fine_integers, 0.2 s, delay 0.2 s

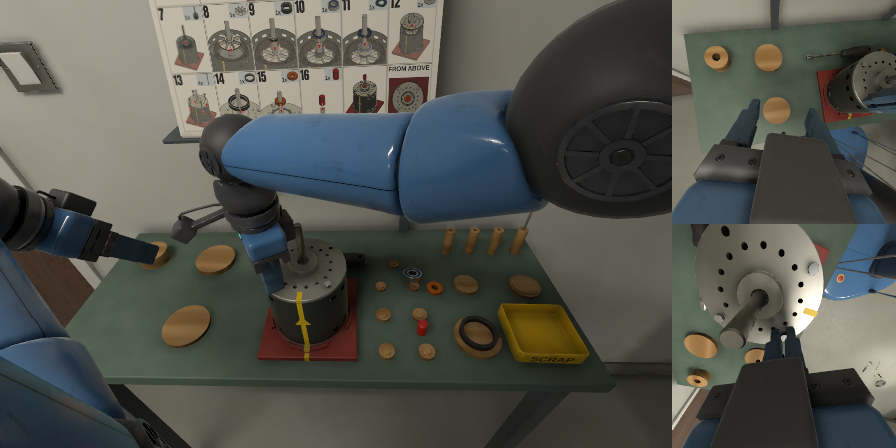R 433 242 939, 0 0 -100, -91 -42 0, 9. L 453 444 1010, 53 -22 -82, -39 -92 0, 66. Base. Camera 105 140 1314, 77 -1 -64, -5 -100 -5
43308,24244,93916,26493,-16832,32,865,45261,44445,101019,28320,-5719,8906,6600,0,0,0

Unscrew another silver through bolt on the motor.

43225,24276,93883,30350,-8032,48,0,45252,44441,101028,28320,-5720,8908,6600,15,16,0
